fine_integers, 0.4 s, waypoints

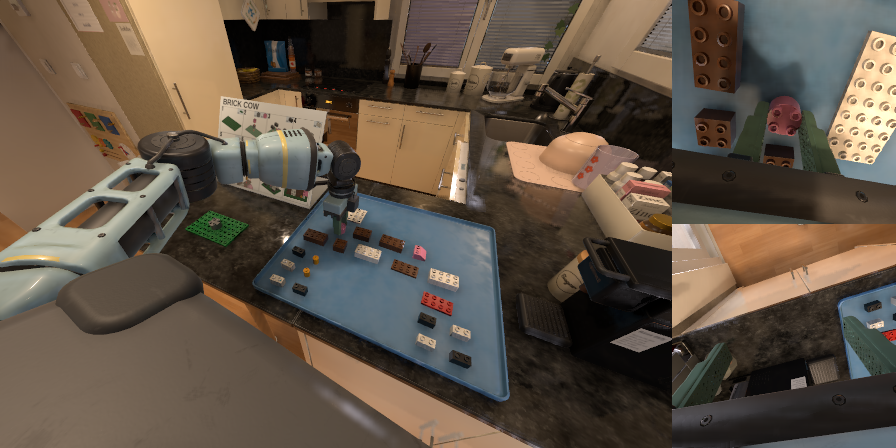R 289 -286 1168, 0 0 -100, 0 100 0, 110. L 569 264 935, 0 0 -100, 100 5 0, 30. Base. Head 30 43. Camera 150 41 1385, 64 36 -68, 49 -87 0
28867,-28573,116837,5,31397,2,11000,56901,26417,93458,-21599,-22806,-22,3027,0,0,0,5176,7499

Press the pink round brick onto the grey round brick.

28886,-28564,116815,5,31402,0,11000,56802,26598,95470,-21595,-22806,-20,2062,-5,6,0,5173,7499
